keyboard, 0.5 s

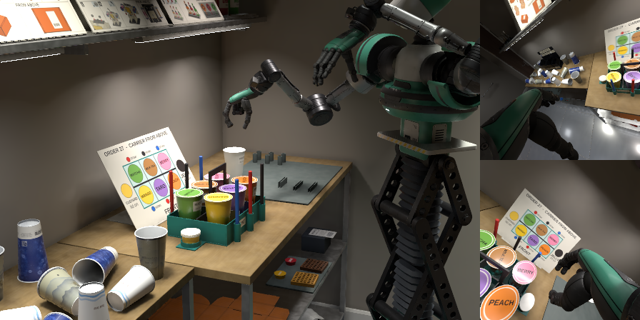R -12 438 2087, -6 100 3, -92 -6 38, 40, tips 15 20 124, 24 74 126, 7 74 125, -10 40 66, -21 40 59. L 256 225 1649, 0 100 0, 94 0 35, 96, tips 15 12 123, 21 -106 124, 4 -106 125, -13 -107 122, -28 -104 102. Base. Camera 754, 0 26 97, 100 1 0

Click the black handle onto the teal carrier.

esc
